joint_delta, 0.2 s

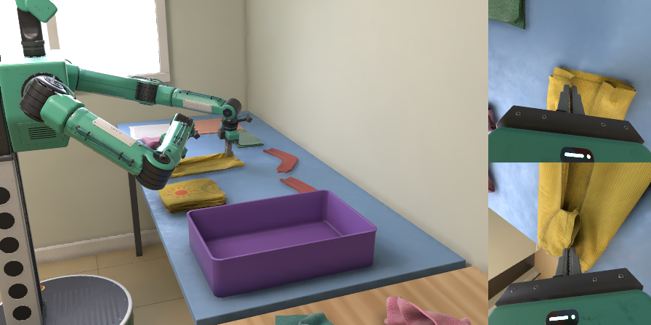R joints 54 29 -70 103 86 -79 35, 472 1 52, -28 45 -85, 44 -72 -53, 3. L joints 74 3 -81 41 63 -93 41, 757 94 34, -2 25 -97, 5 -97 -26, 4. Torso joints 638. Base. Camera 166 -1900 740, 30 89 -34, 95 -32 -2

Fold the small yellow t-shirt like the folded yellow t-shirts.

R492504501493505504478497 L499496498496497502496502 B500500500
